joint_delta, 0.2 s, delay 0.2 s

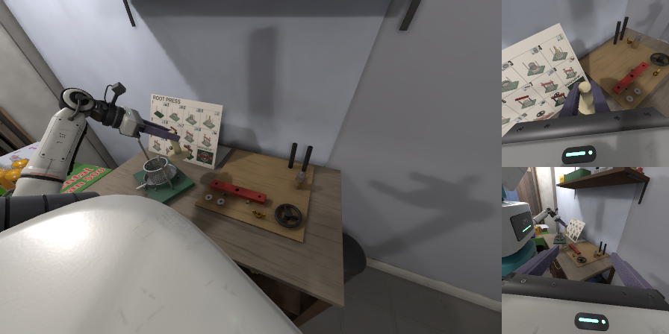R joints 20 51 30 104 -50 97 -35, 376 -294 410, 22 96 -18, 97 -23 -6, 128. L joints -35 51 75 93 -86 84 -44, 337 643 224, 76 -15 -64, -20 -98 0, 27. Torso joints 375. Base. Head 43 41. Camera 131 57 552, 55 51 -66, 68 -73 0

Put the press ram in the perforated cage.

R500500499499500500500500 L464493616378514594383473 B500500500 E500500
